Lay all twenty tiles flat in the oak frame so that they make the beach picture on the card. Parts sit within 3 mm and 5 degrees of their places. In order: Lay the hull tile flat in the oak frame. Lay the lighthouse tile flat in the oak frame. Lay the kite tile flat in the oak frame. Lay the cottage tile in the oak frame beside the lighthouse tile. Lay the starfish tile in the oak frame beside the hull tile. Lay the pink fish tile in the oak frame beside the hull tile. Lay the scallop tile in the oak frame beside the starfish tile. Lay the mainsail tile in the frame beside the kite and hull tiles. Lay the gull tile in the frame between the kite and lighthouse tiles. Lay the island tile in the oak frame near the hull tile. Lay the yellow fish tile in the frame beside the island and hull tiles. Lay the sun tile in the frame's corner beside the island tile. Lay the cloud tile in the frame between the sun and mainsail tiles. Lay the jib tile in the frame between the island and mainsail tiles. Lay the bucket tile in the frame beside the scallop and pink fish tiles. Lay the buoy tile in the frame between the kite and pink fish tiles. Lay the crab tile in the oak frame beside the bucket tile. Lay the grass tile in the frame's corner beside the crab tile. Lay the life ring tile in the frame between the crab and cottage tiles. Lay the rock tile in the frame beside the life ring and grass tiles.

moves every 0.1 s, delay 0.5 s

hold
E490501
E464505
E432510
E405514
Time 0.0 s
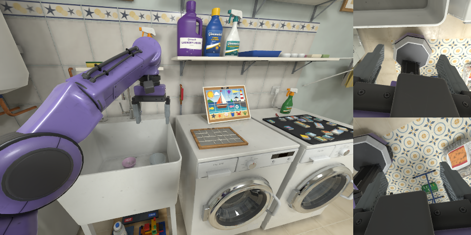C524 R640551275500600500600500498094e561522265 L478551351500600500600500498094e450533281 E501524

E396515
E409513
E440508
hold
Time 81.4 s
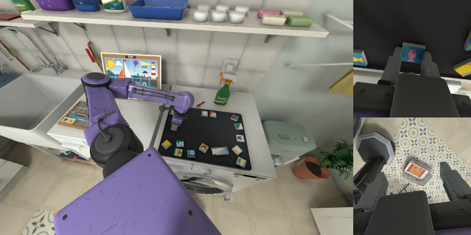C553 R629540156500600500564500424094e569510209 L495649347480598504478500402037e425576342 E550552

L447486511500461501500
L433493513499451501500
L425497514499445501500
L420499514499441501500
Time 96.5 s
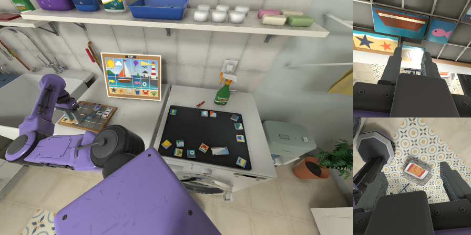C553 R629540156500600500564500424094e569510209 L356643352496598480598500478037e392590287 E550552

L499507500
L499508500
L500508500
L500506500
L500504500
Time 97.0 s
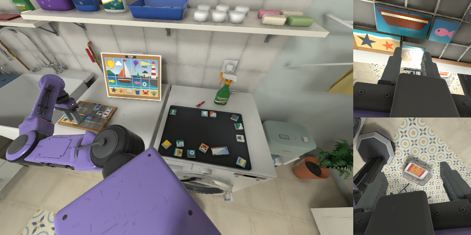C553 R629540156500600500564500424094e569510209 L355643352495598480598500478037e392590287 E550552

hold
L500501500
L500501500500500500510
L500500500500500500507
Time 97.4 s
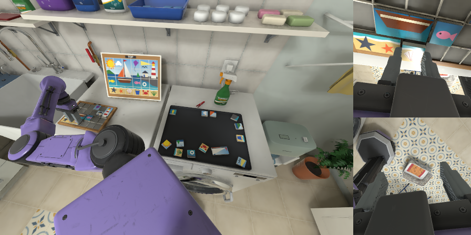C553 R629540156500600500564500424094e569510209 L354645352495598480598500478037e393591287 E550552

hold
hold
hold
hold
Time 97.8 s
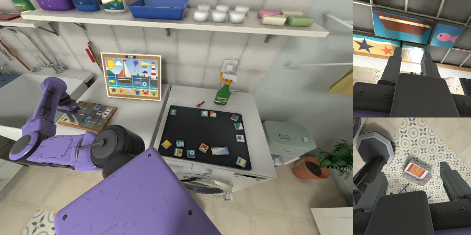C553 R629540156500600500564500424094e569510209 L354646352495598480598500478037e393591287 E550552

L501493500
L501486500
L505477502e498490498
L511472504500502500500e497487499
L525471510501504500500e497487498
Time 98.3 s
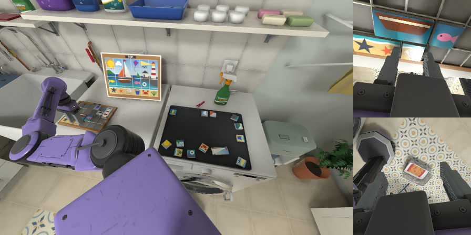C553 R629540156500600500564500424094e569510209 L354646352495598480598500478044e393591287 E550552

L540475516501507499505e497485499
L559481522502510499500e498488499
L574488525502513499500e499491502
L586494525502515499500e500494506
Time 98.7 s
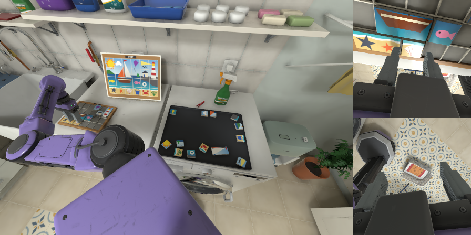C553 R629540156500600500564500424094e569510209 L354644352495598480598500478044e392589287 E550552

L592498522502516498500e500493510
L595500518502516498500e501495515
L597501514502515498500e502494520
L598501510502515498500e503494524
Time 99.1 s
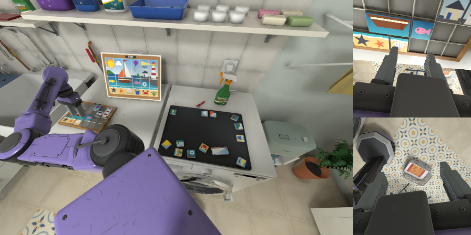C553 R629540156500600500564500424094e569510209 L365635356494598481596500472049e391585286 E550552

L599500506502515498500e505495529
L598500501501516497500
L599500497501516497500
L598500493501516497500
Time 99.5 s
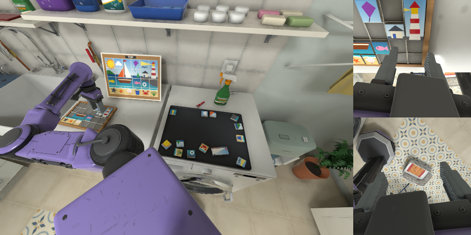C553 R629540156500600500564500424094e569510209 L392633364492599485590501457049e391583288 E550552

L598501489502515497500
L597501485502515497500
L597501481502516497500
L596500477502516497500
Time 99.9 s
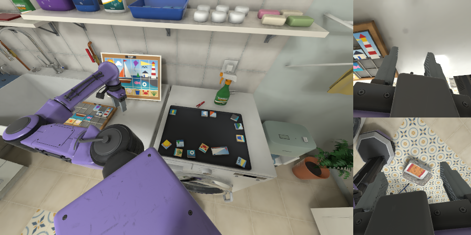C553 R629540156500600500564500424094e569510209 L422633367491599489582501443049e393581297 E550552

L595500473501516497500
L593500469501516497500
L592500465501516497500
L591500461501516497500
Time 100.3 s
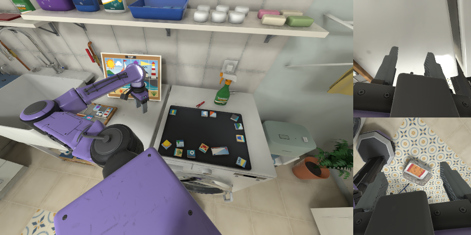C553 R629540156500600500564500424094e569510209 L448633365491599491573501431049e397579310 E550552

L589501457501517497500
L587502453501517496500
L585505450501517496500
L583507446501517496500
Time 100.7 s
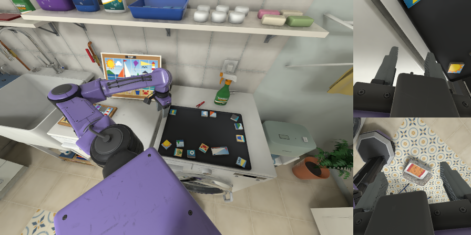C553 R629540156500600500564500424094e569510209 L478633358492600495560501420049e408576328 E550552

L581510443501518496500e592495520
L577511441501518496500e592501511
L571512441501518496500e585504503
L560510446500515496500e575506496
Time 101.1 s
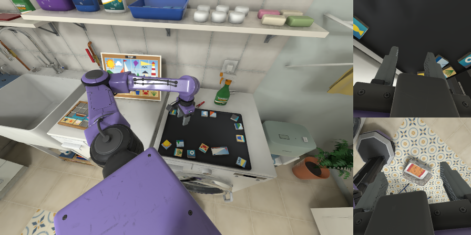C553 R629540156500600500564500424094e569510209 L509634345493600497543500410049e429573345 E550552

L547509455500513496500
L532506468500509497500
L520504481500506497500
L510502491
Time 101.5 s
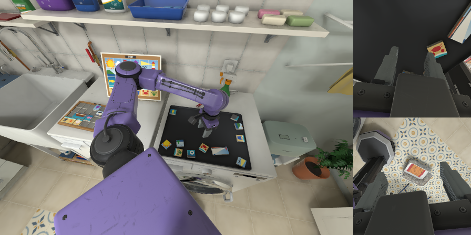C553 R629540156500600500564500424094e569510209 L535636328496600500525501403049e457571353 E550552

hold
hold
hold
L500503499
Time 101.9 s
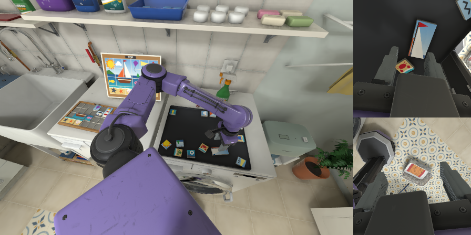C553 R629540156500600500564500424094e569510210 L551640313498600500511500401049e478573352 E550552

L500507499
L499512499
L499516499500501500500
L499518499
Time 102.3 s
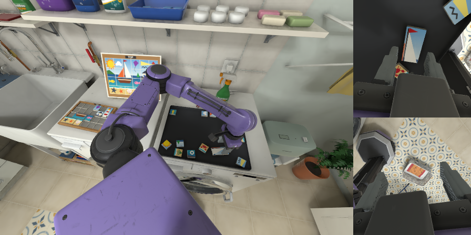C553 R629540156500600500564500424094e569510209 L554640311500600500508500400049e481573351 E550552

L499518499
L499515500e501512499
L500512500e499510500
L500509500
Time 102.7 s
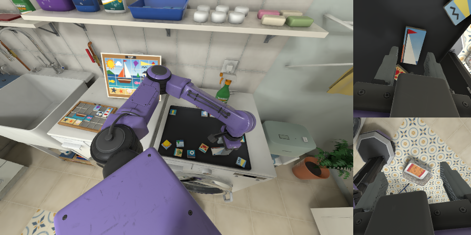C553 R629540156500600500564500424094e569510210 L553642311500600500508500400049e481574351 E550552

L500507500
hold
hold
L500501500
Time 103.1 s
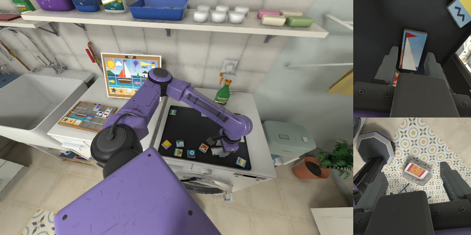C553 R629540156500600500564500424094e569510209 L553648311500600500507500400049e481576351 E550552

L500501500500500500460
L500500500500500500460
L500500500500500500490
L500500500500500500490
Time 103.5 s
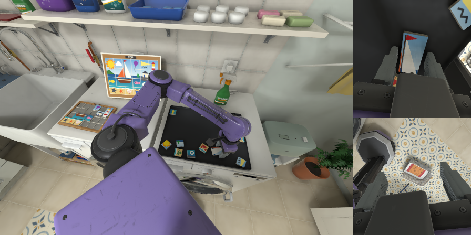C553 R629540156500600500564500424094e569510209 L553650311500600500507500400049e481579351 E550552

L500500500500500500490
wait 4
L500491500
L499482500
L499470501
L497464503500499500500e495482501
L492464509500497500500e486483503
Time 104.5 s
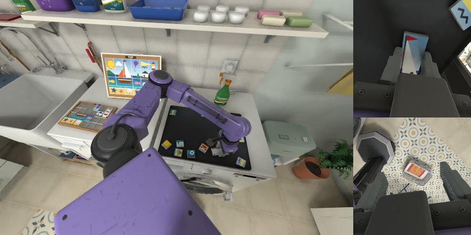C553 R629540156500600500564500424094e569510210 L553650311500600500507500400037e481579351 E550552

L485468518500495500500e477486504
L472476533500491500500e458489506
L460485545500488501500e443496506
L448492556500485501500
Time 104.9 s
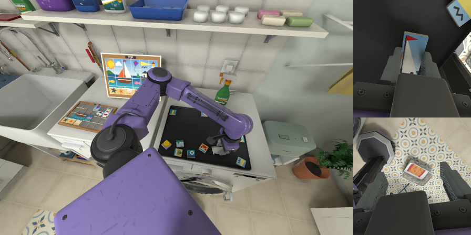C553 R629540156500600500564500424094e569510209 L553645311500600500507500400037e481576351 E550552

L439497561500483501500
L433499562500483501500
L429500561500483501500
L427500559500483501500
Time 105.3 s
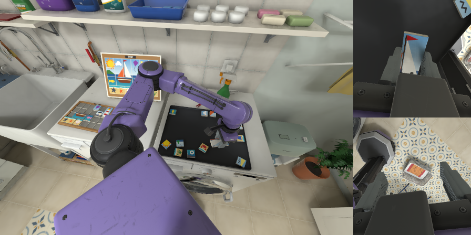C553 R629540156500600500564500424094e569510209 L549635315501600500512500401037e474571352 E550552

L425501556500483501500
L423501553500483501500
L420501551500483501500
L418500548500484501500
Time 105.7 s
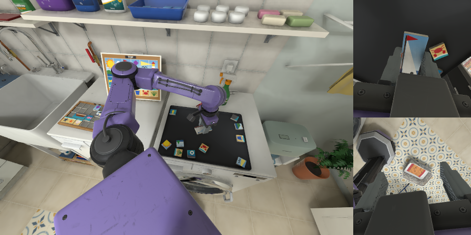C553 R629540156500600500564500424094e569510209 L530633336501600500530500405037e450571352 E550552

L416500545501484501500e448509453
L414501541501484501500
L413501538501484501500
L411500536500484501500
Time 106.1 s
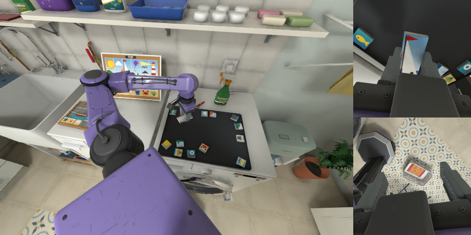C553 R629540156500600500564500424094e569510209 L506633353501600500547499412037e426574343 E550552

L410500533500485501500
L409500529500485501500
L408500525500485501500
L407500521500485501500
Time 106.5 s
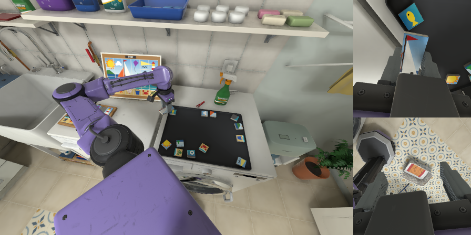C553 R629540156500600500564500424094e569510209 L481633367501600500562500421037e408577328 E550552

L406500518500485501500
L406501514501485501500e491509474
L405502511501485501500e493508478
L405504507501485501500e495510482
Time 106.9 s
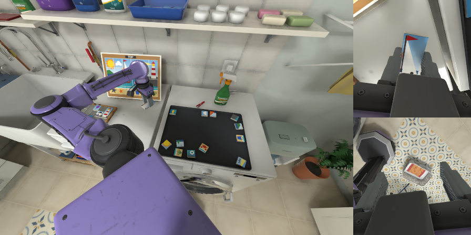C553 R629540156500600500564500424094e569510209 L453633377501600500574499432037e399579315 E550552

L404507503500485501500e497509486
L405512499500485501500e498509490
L405516495500485501500e500510494
L407519492500485501500e501509499
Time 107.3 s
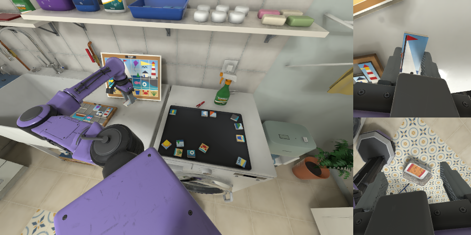C553 R629540156500600500564500424094e569510209 L424633382501600500584499445037e395581305 E550552

L412519489500485501500e503510502
L425517488500487501500
L439513488500490502500
L459509491500493502500
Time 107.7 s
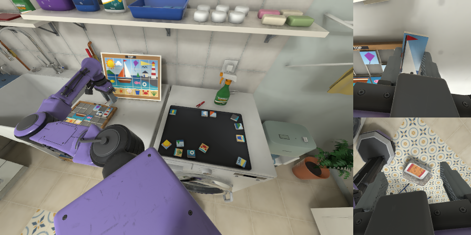C553 R629540156500600500564500424094e569510209 L395636384501600500591499459037e394584300 E550552

L474505494
hold
hold
hold
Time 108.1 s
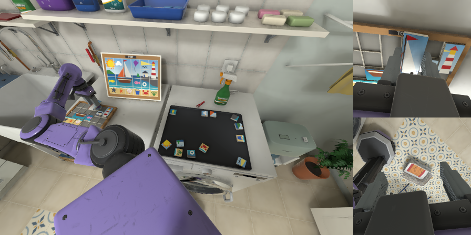C553 R629540156500600500564500424094e569510209 L369642380502600500596498473037e394587300 E550552

hold
hold
L500502500
L499504500501499500500
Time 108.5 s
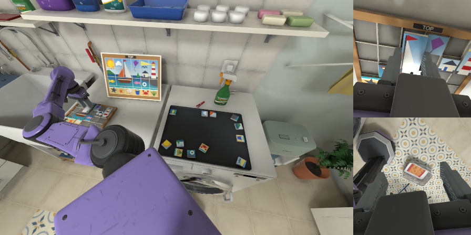C553 R629540156500600500564500424094e569510209 L361643378500600500598500478037e395587302 E550552

L499507500
L499508500
L500508500
L500506500
L500504500
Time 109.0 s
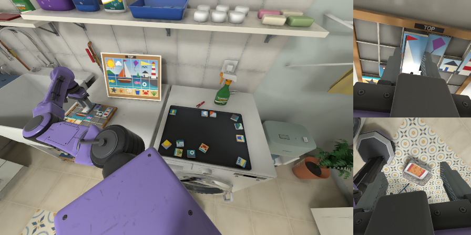C553 R629540156500600500564500424094e569510209 L360644378500600500598500478037e395587302 E550552

hold
hold
L500500500500500500510
L500500500500500500507
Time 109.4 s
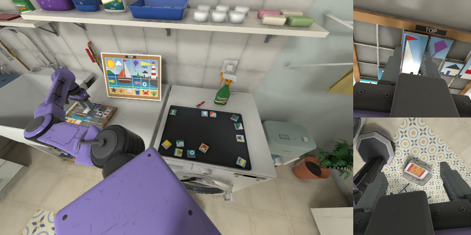C553 R629540156500600500564500424094e569510209 L360646378500600501598500479037e395588302 E550552

hold
hold
hold
hold
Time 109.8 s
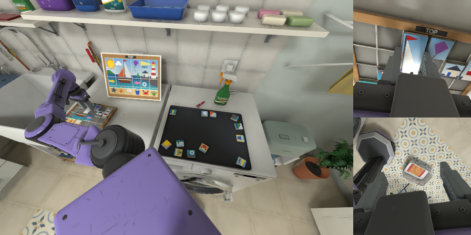C553 R629540156500600500564500424094e569510209 L360647378500600501598500479037e395588302 E550552

L501493500
L501484500
L505475499499500500500e498493497
L512470499499501500500
L528470499498501500500
L544474499498502500503
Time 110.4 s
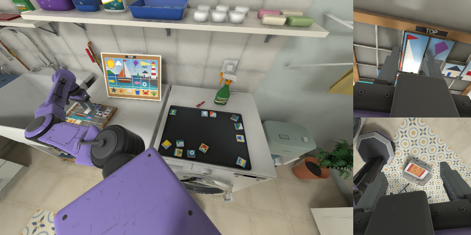C553 R629540156500600500564500424094e569510209 L360647378500600501598500479044e395588302 E550552

L564481498497503501500e495490485
L580488496496504501500
L591494493495504501500
L597498491495504500500
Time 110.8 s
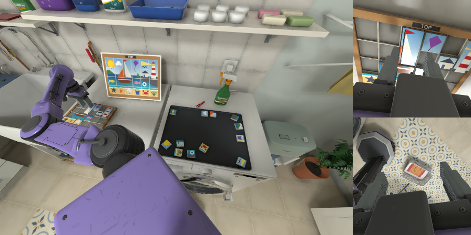C553 R629540156500600500564500424094e569510209 L362640378500600500598500479044e394586301 E550552

L599500488495504500500e500487505
L599501485495504500500
L599500482495504500500
L598500479495504500500
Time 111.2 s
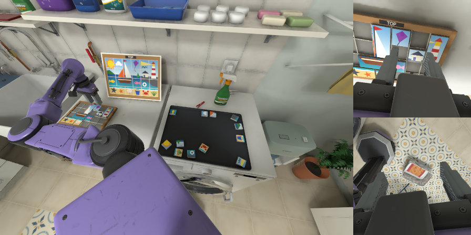C553 R629540156500600500564500424094e569510209 L378634378498600498597501476047e393583297 E550552

L598500477495504500500e508489530
L597501474495504500500
L596501472495504500500
L596500470495504500500
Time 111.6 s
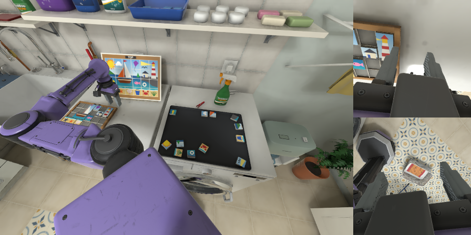C553 R629540156500600500564500424094e569510210 L412634375496600493596502471047e392578297 E550552

L595500468496504501500
L595500465496504501500
L594500463496504501500
L593500461495504501500
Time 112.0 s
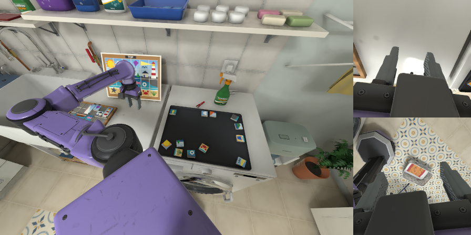C553 R629540156500600500564500424094e569510209 L442633368495599489594501467047e395574305 E550552

L591500458495504501500
L590500456496504501500
L589500454496504501500
L589500452496504501500
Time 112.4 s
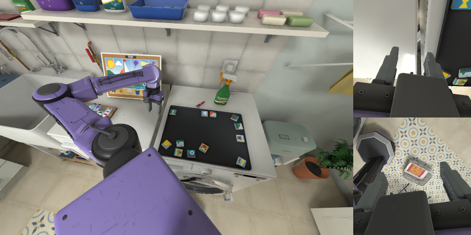C553 R629540156500600500564500424094e569510209 L468633360493599485593501463047e403572321 E550552

L588500450496504501500
L586500448496505501500e591508525
L585503446496505501500e595510515
L584506444496504501500e596512505
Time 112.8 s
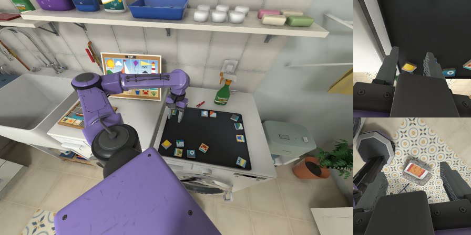C553 R629540156500600500564500424094e569510209 L496633348490598481591501459047e420574339 E550552

L583511441496504501500e596511495
L581515440496504501500e594512485
L578517440496504501500e589513476
L573517441496504500500e582513469
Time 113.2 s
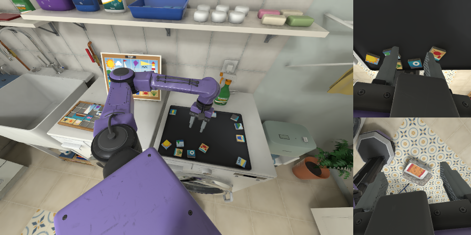C553 R629540156500600500564500424094e569510209 L526633332487596477589501454047e446576351 E550552

L562515448497503500500e569512467
L549513457497503500500e554510469
L534509470e537507476
L521505481e523505484
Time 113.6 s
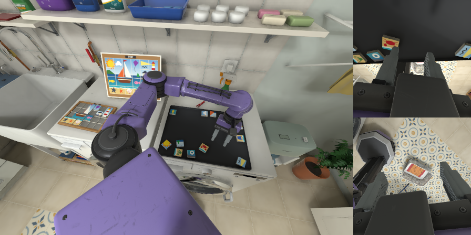C553 R629540156500600500564500424094e569510209 L552637314483595473587502450047e477580352 E550552

hold
hold
hold
hold
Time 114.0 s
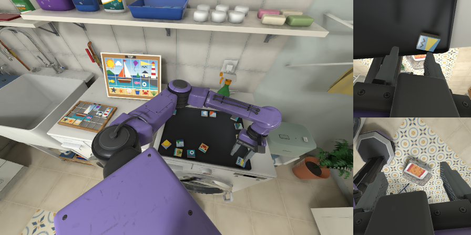C553 R629540156500600500564500424094e569510209 L569641300480594471585501447047e500583342 E550552

L500504500
L500507500
L500511501
L500513501
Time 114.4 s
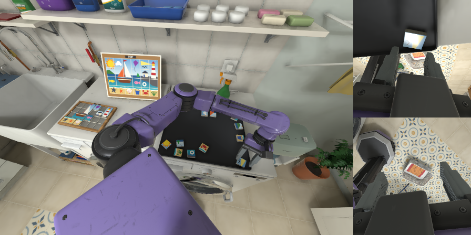C553 R629540156500600500564500424094e569510209 L575642295481593470584500446047e506584338 E550552

L500513500
L500511500
L499508500
L499506500
L499504500
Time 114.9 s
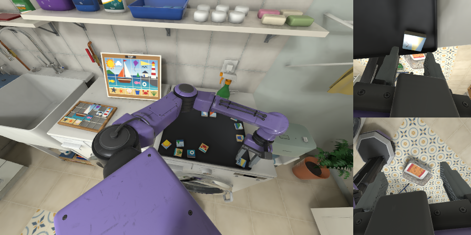C553 R629540156500600500564500424094e569510209 L575644295481593470584500446047e506585338 E550552

L500503500
hold
hold
hold
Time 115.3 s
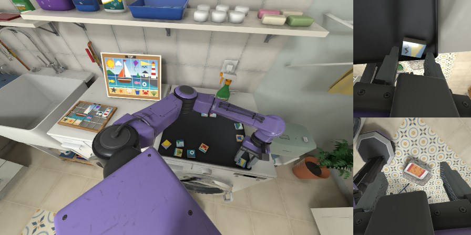C553 R629540156500600500564500424094e569510209 L575648295481593470584500446047e506587338 E550552

L500500500500500500460
L500500500500500500460
L500500500500500500460
L500499500500500500490
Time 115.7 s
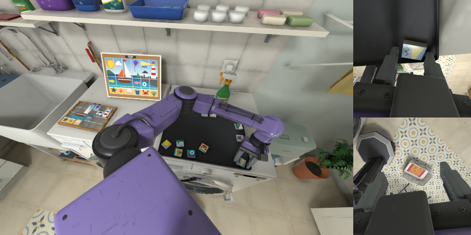C553 R629540156500600500564500424094e569510209 L575649295481593470584500446047e506587338 E550552

L500499500500500500490
L500500500500500500490
hold
hold
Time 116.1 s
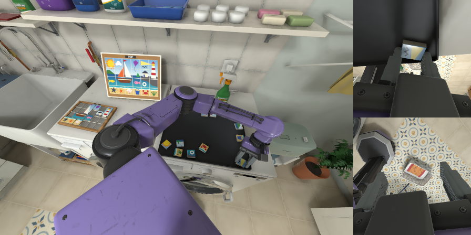C553 R629540156500600500564500424094e569510209 L575649295481593470584500446037e506587338 E550552

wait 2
L500491500
L499482500e500492502
L499471500e500487503
L496465502500499500500e496484506
L489465508500497500500e489482511
L479469515500493500500e477482518
L463477526500488501500e456487527
L448485535499483501500e437491532
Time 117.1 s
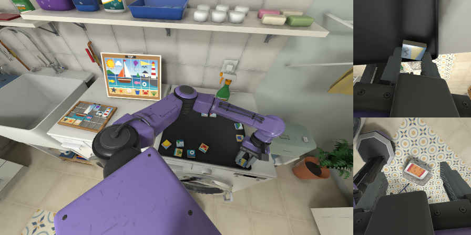C553 R629540156500600500564500424094e569510209 L575647295481593470584500446037e506586338 E550552

L434492544499478501500e416495533
L425497549499476501500e405496527
L420499550500474501500e394495518
L417500550500474501500e391493506
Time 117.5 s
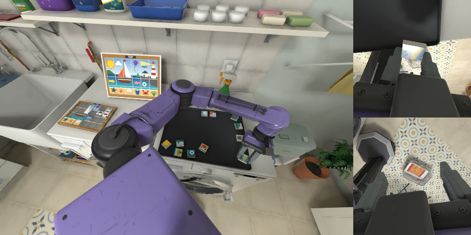C553 R629540156500600500564500424094e569510209 L573638297482594470585500448037e502581341 E550552

L416500549500474501500e391492493
L415500548499475501500e394492480
L414500547499475501500
L413501546500475501500
